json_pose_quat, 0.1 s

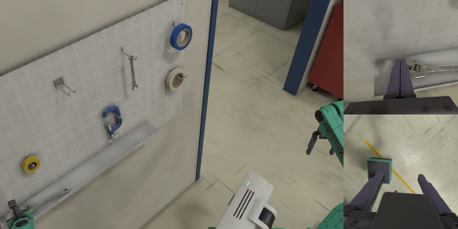R 458 -338 1248, 0 0 -100, 0 -100 0, 80. L 260 847 1106, 64 52 -57, 63 -77 1, 0. Camera -367 233 2291, 70 1 -71, 2 -100 0
{"right": {"position": [0.458, -0.338, 1.248], "rotation": [0.000, -1.000, 0.000, 0.001], "gripper": 0.080}, "left": {"position": [0.260, 0.847, 1.106], "rotation": [0.154, -0.833, -0.300, -0.439], "gripper": 0.000}}

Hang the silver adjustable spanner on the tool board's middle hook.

{"left": {"position": [0.251, 0.867, 1.090], "rotation": [0.174, -0.823, -0.321, -0.436], "gripper": 0.005}}
